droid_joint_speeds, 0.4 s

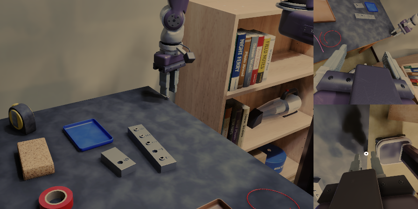R joints 37 48 28 92 0 13 51, 353 -411 857, -2 1 -100, -100 -3 2, 27. L joints 10 18 44 124 -66 -59 17, 363 63 1027, 42 -72 -55, -68 -65 33, 94. Torso joints 803. Camera 1071 253 1302, -63 -63 -46, -72 69 5

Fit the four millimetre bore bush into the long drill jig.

[0.01, 0.09, 0.01, -0.07, 0.00, -0.03, -0.01, 0.77, 0.00, 0.00, 0.00, 0.00, 0.00, 0.00, 0.00, 0.00, 0.000]
